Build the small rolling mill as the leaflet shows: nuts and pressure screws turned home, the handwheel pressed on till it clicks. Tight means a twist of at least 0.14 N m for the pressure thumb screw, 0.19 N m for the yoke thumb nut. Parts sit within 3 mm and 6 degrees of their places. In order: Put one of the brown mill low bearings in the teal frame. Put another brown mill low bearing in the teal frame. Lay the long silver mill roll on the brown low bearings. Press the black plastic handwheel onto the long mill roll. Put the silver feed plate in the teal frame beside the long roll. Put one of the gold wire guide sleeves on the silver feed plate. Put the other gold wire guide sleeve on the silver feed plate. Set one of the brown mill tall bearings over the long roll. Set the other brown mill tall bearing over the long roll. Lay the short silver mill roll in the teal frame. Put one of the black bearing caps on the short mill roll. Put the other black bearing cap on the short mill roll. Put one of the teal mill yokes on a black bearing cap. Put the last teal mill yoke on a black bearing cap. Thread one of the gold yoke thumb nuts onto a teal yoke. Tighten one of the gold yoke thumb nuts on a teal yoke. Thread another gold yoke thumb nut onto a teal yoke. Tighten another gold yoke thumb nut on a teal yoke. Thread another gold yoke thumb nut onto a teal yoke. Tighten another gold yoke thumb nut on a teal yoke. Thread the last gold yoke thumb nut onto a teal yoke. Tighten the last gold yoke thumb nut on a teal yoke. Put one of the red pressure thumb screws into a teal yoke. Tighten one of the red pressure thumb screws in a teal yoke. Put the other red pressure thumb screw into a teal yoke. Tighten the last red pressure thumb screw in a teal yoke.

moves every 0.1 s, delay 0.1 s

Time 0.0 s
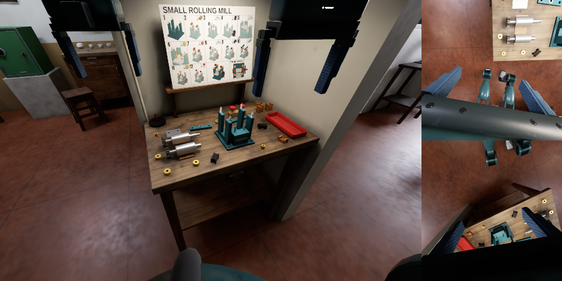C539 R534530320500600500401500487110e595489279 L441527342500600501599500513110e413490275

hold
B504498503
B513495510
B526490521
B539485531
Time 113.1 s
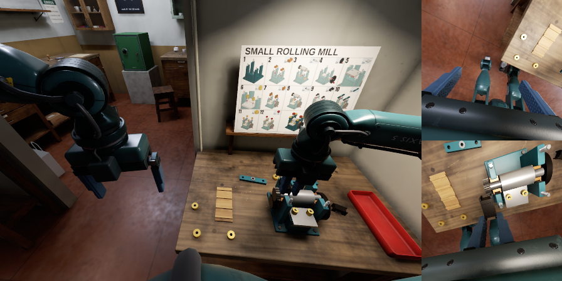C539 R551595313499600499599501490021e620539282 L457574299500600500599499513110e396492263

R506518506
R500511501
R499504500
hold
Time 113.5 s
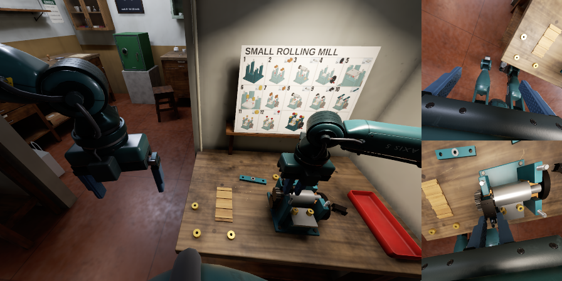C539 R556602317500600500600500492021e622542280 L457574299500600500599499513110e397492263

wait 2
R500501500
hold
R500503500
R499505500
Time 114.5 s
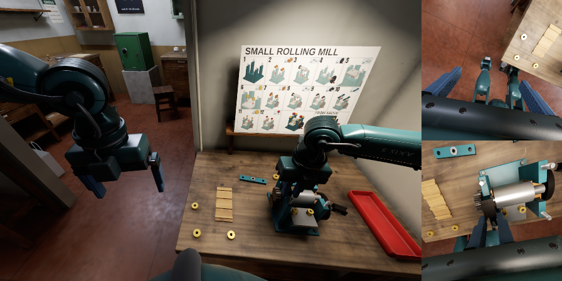C539 R556605317500600500600500492021e621543281 L457574299500600500599500513110e397492263

R500505500
R500506500
R500506500
R500506500
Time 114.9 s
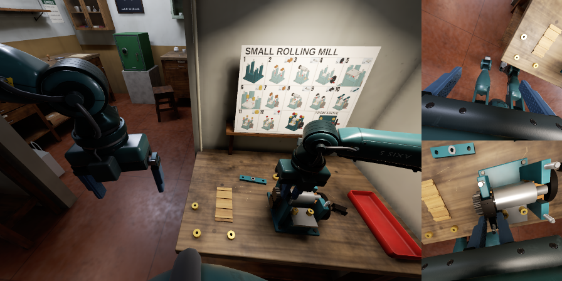C539 R556608317500600500600500492021e621542281 L457574299500600500599500513110e397492263

R500505500
R500505500
hold
hold
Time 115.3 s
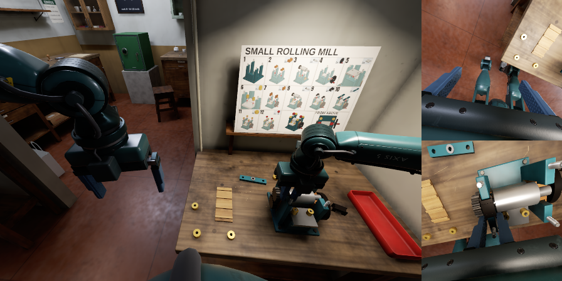C539 R556610317500600500600500492021e621543281 L457574299500600500599500513110e397492263

hold
R500500500500500500510
R500500500500500500508
hold
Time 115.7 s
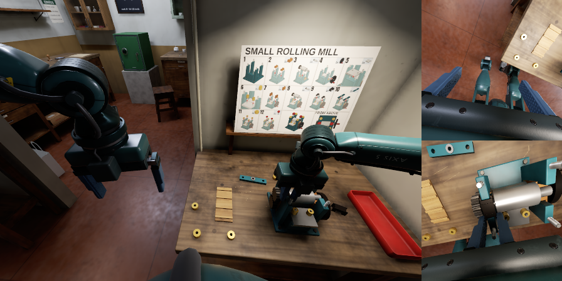C539 R556610317500600500600500492024e621543281 L457574299500600500599499513110e397492263

hold
R500497500
R500487500
R503475500500499500500
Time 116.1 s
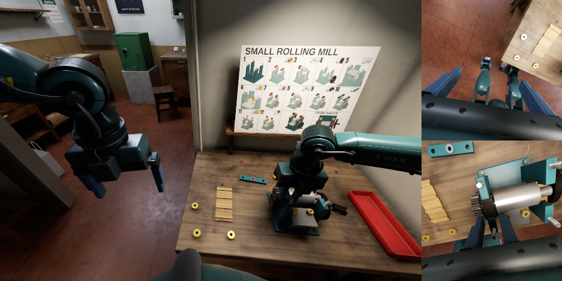C539 R556610317500600500600500492029e621543281 L457574299500600500599499513110e397492263

R514466501503494500500
R528464502506489500512
R542476502508483500500
R552490503511479501500
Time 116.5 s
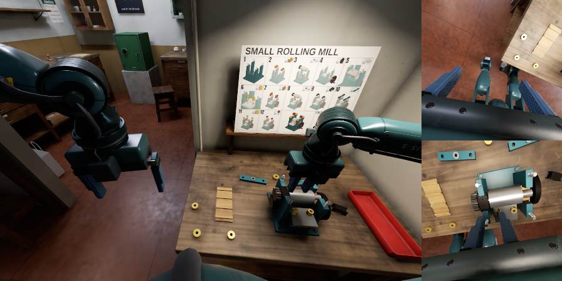C539 R562598317500600504600500500032e625541274 L457574299501600500599499513110e397492263

R557502503513476502500
R556507503513473503500
R554511503514472505500e503511435
R552513503514471507500e499510444
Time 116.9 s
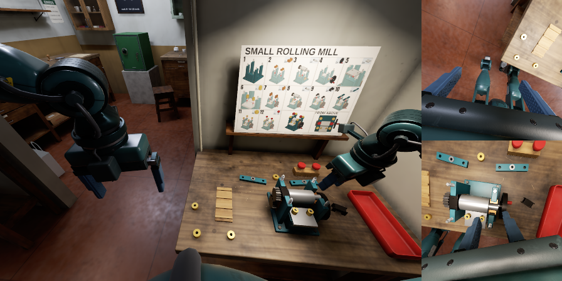C539 R584596319492598520594501534041e632544247 L457574299501600500599499513110e396492264

R551518502513471508500e496511460
R549522501512472508500
R544529501511474509500
R538534500509476508500
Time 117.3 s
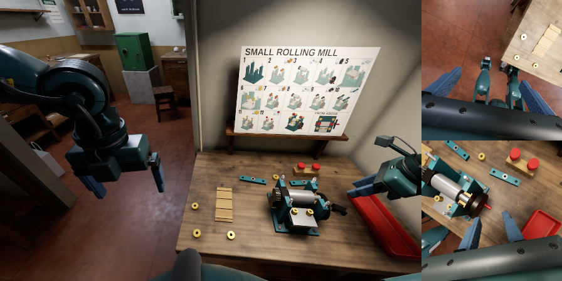C539 R605604320470591530573501568041e632549229 L457574299501600500599499513110e397492264

R528536500507481507500
R517534500505486505500
R508527499503491503500
R503518499502495501500e501503511
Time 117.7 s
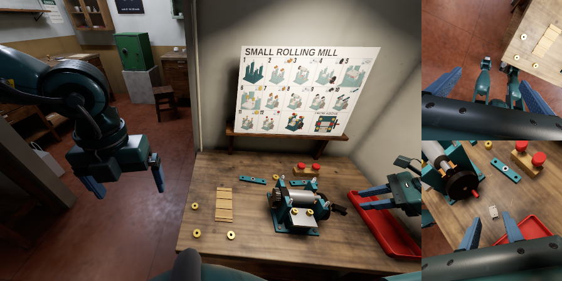C539 R618619320452583528551501586041e632549234 L457574299500600500599499513110e397492264

R501509499e500504503
R500503500500499500500
hold
hold
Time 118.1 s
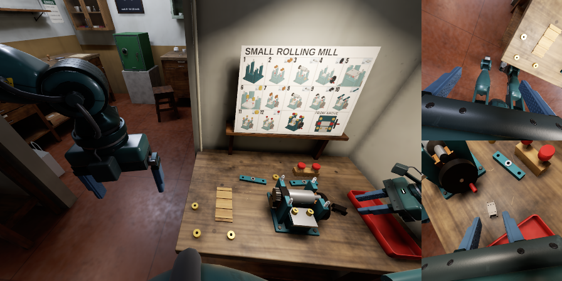C539 R619623319449582527547500588041e632550237 L457574299501600500599499513110e397492264

R497510501500499500500
R495520503500497500500e501493516
R494523504e501491521
R495521504e500493518
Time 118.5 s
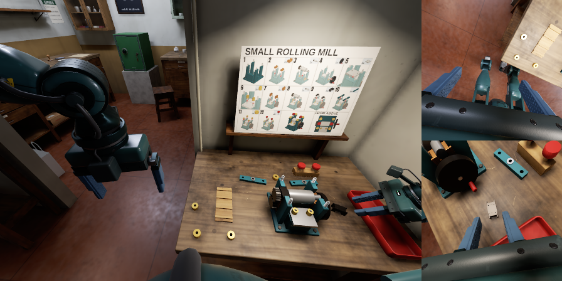C539 R617627320449582525545501589041e632549240 L457574299500600500599500513110e397492264

R496515502e500496513
R497510501
R498506501
R499504501500500500460
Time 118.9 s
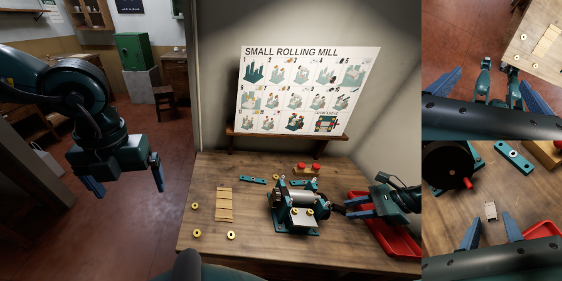C539 R615634321448582525544501590041e632547246 L457574299500600500599499513110e397492264

hold
hold
hold
hold
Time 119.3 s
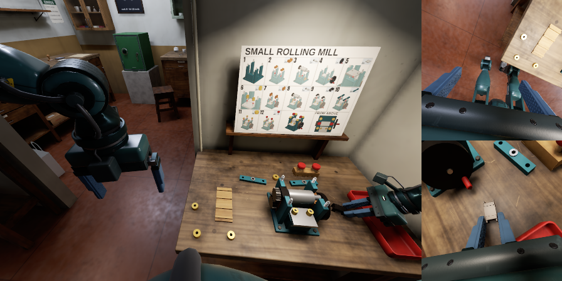C539 R615635321448582525544501590021e632547247 L457574299500600500599500513110e397492264

hold
R500497500
R500487500
R499474500500496500500
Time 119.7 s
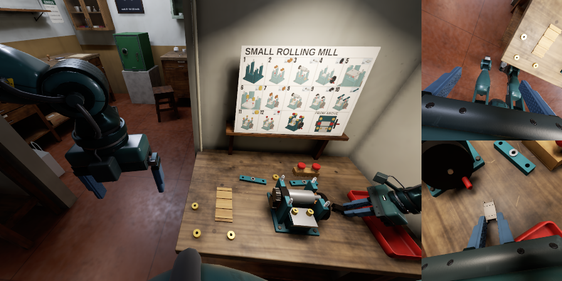C539 R615635321449582525544501590021e632547247 L457574299500600500599500513110e397492264

R495459498500481500500
R491450497500466500500
R486451497500456500500
R482457498500453501500
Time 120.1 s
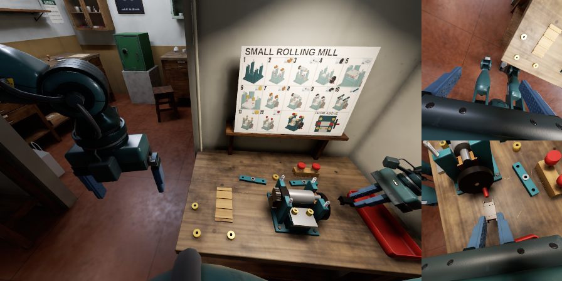C539 R613617320444582507513500599021e632546246 L457574299500600500599500513110e397492264

R477465499500452501500
R473471501499452500500
R470478503499452500500
R467483504500452500500
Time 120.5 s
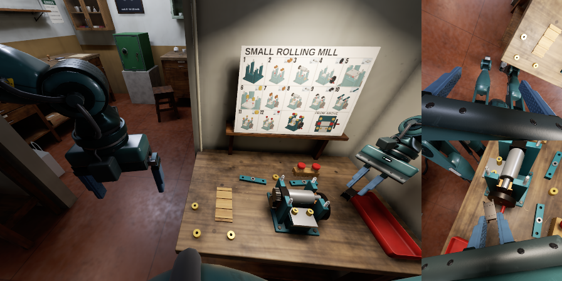C539 R603603320452582469447501585021e630543261 L457574299500600500599500513110e397492264

R464487505500452501500
R462490507500453500500
R463496508499459500500e475493542
R467502508499468500500e476493535
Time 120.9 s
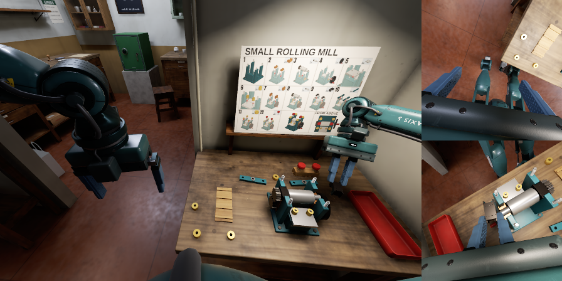C539 R589598323482582446405501532021e622541280 L457574299500600500599500513110e397492264

R479509506500481501500
R492513502500492501500
R499510500
hold
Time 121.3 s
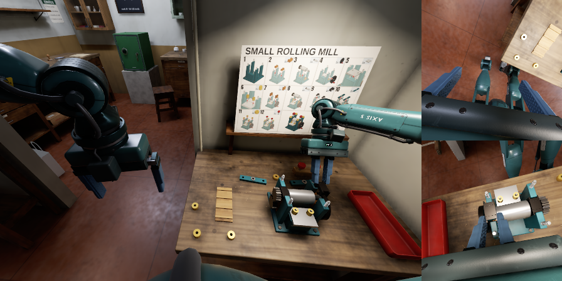C539 R581602324496581442400500507021e615539290 L457574299500600500599500513110e397492263

hold
hold
R501500500
R502500500501500499500
R502500500
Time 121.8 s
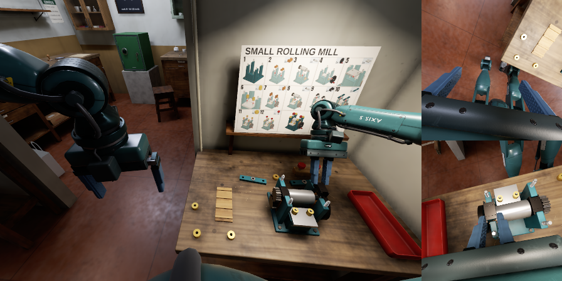C539 R581602324495581442400500508021e615540290 L457574299500600500599500513110e397492263

R501502499
R501504499
R501506500
R500506501
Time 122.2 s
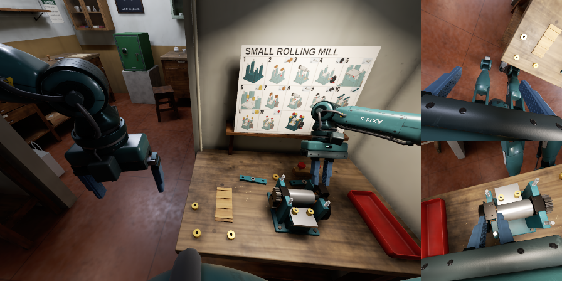C539 R582603324496582443400501507021e615540290 L457574299500600500599499513110e397492263

R500506500
R500505500
R500506500
R501507500
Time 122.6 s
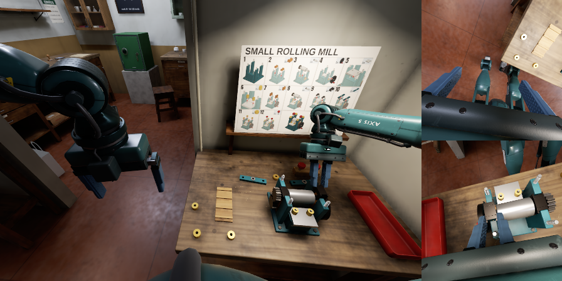C539 R582606324496582443400500508021e615541290 L457574299501600500599499513110e397492263

R501506500
R501505500
R501506500
R501506500
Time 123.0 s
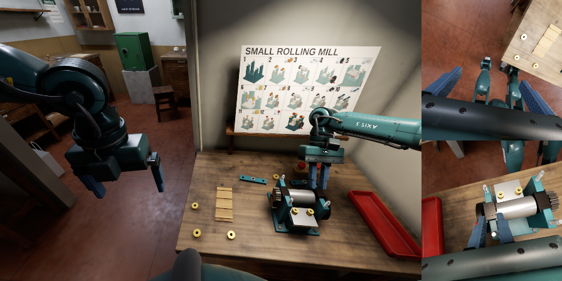C539 R582608324496582443400500508021e615542290 L457574299501600500599499513110e397492263

R501506500
R501506500
R501504499
hold
